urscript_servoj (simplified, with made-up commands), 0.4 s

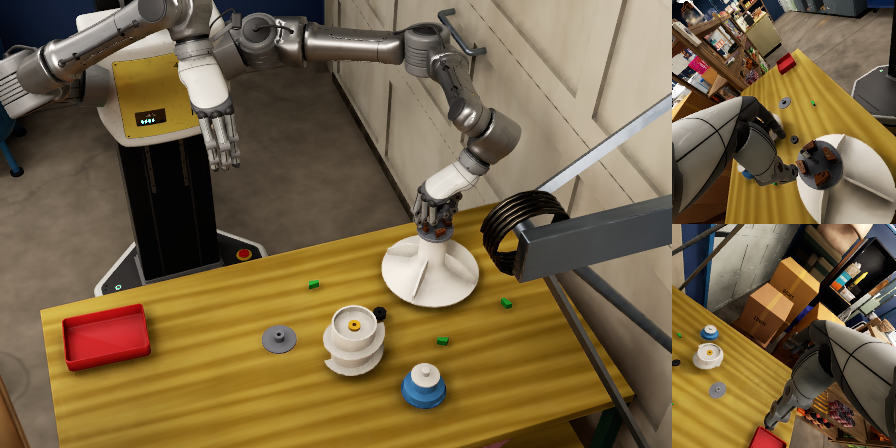R joints 118 39 -58 68 -100 102 -127, 614 12 528, 0 0 -100, 100 0 0, 104, tips 9 -10 133, 25 112 135, 7 113 135, -11 113 131. L joints 68 77 -53 78 127 -87 -68, 632 441 208, 1 -1 -100, -6 100 -1, 29, tips 13 -19 134, 16 -83 135, 7 -47 80, -11 -44 71. Torso joints 631. Base. Camera 1828 -244 1544, -66 26 -70, 35 94 1
right: servoj([2.0577, 0.6772, -1.0160, 1.1786, -1.7479, 1.7834, -2.2183])
right: rq_move(0)
right: set_thumb([0.009, -0.010, 0.133])
right: set_index([0.025, 0.112, 0.135])
right: set_middle([0.007, 0.113, 0.135])
right: set_ring([-0.011, 0.113, 0.131])
left: servoj([1.1870, 1.3516, -0.9167, 1.3625, 2.2170, -1.5138, -1.1881])
left: rq_move(183)
left: set_thumb([0.013, -0.019, 0.134])
left: set_index([0.016, -0.083, 0.135])
left: set_middle([0.007, -0.047, 0.080])
left: set_ring([-0.011, -0.044, 0.071])
set_torso([0.631])
set_base([0.000, 0.000, 0.0000])

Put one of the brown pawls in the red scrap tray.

right: servoj([2.0609, 0.6770, -1.0155, 1.1738, -1.7469, 1.7859, -2.2221])
left: servoj([1.1947, 1.3058, -0.9228, 1.2532, 2.2111, -1.6371, -1.3487])
left: set_middle([0.006, -0.047, 0.080])
set_torso([0.629])
set_base([0.000, 0.000, -0.0002])
